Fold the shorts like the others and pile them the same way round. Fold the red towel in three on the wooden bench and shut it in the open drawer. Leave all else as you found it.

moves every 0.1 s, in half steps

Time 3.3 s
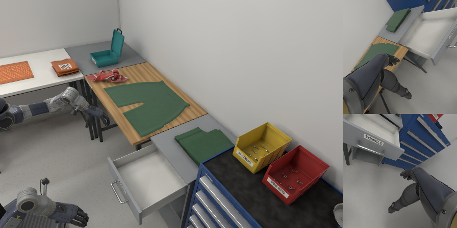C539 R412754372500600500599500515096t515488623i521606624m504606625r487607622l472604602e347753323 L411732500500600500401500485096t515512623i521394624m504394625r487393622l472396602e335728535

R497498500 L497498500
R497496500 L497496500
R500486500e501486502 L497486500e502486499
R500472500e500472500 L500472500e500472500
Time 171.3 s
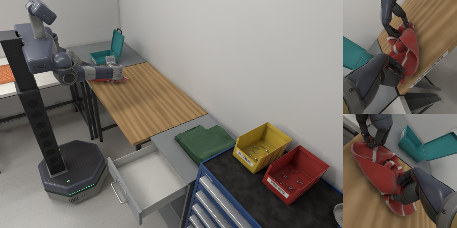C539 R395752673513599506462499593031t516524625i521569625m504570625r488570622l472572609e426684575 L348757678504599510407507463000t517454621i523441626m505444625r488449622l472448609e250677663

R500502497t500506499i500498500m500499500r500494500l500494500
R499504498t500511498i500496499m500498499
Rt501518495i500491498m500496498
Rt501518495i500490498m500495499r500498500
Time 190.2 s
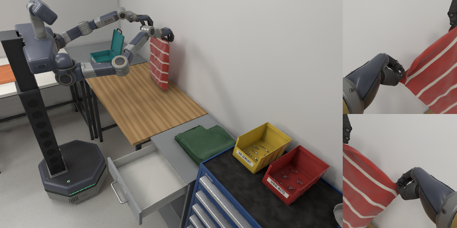C539 R505656649536584541555446563000t515547621i522559626m504556625r488551622l472553609e440658546 L471657701552584518421555473000t517453622i523441627m504445625r488451622l472449609e351658680

R483530488497500503500 L483530488499500506500
R481532487495500504500 L483532488499500506500
R481534487494500505500 L481534487498500507500
R477536485494498505500 L476536484496502508500
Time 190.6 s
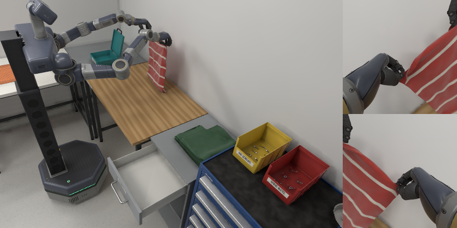C539 R502664647533586538557450565000t515547621i522559626m504556625r488551622l472553609e441661542 L467664699548586517418550473000t517453622i523441627m504445625r488451622l472449609e347661682

R473538483494498505500 L473538481496502508500
R469540479494498505500e504514473 L469540479498500507500
R465540477494498505500 L465542477498502507500
R464540475494498505500 L464542475498502507500e475518513
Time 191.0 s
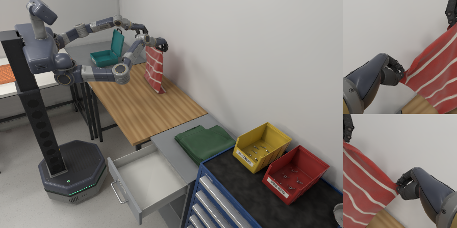C539 R495673642530589535557454568000t515547621i522559626m504556625r488551622l472553609e442664536 L460674694543589515415546473000t517453622i523441627m504445625r488451622l472449609e342665686

R461542475494500505500 L461542475498502507500e475512513
R458546472494500505500 L458544472496502508500e472516513
R457546471494498505500 L457544471496502508500e472518513
R457546471495498507500 L456546469498500507500
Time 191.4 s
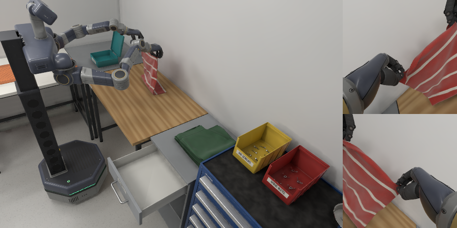C539 R486684636526591531558459570000t515547621i522559626m504556625r488551622l472553609e443669528 L451684688538591513413540473000t517453622i523441627m504445625r488451622l472449609e335668689

R454544470494498505500 L453544469498500507500
R453544469494498505500e497518471 L453544469496502508500
R453544469494498505500e496516470 L453546469498502510500
R453546469494500505500e494518468 L452546467499502508500
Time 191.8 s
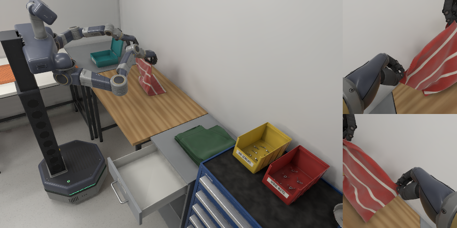C539 R478692630523593528559464572000t515547621i522559626m504556625r488551622l472553609e442674521 L443693683534593511411536473000t517453622i523441627m504445625r488451622l472449609e327673691

R453546469494500505500 L452546467498502507500
R453544469494498505500 L453544469496502508500
R453542469492498506500 L453542469496502508500
R454542470492498506500 L456542469496500508500
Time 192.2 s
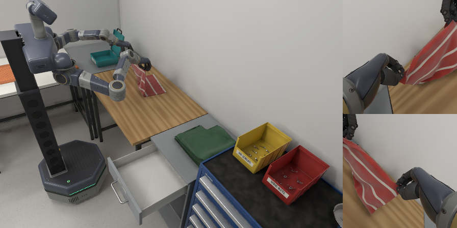C539 R468702624519595524560469574000t515547621i522559626m504556625r488551622l472553609e440678514 L432703676529595509409530473000t517453622i523441627m504445625r488451622l472449609e321678692

R457542471494498505500e492516478 L456542469498500507500e477514501
R458540472494498505500e493510480 L457540471498502507500
R458538472494498505500 L458538472498502507500
R460536474494498505500 L460536474499502508500
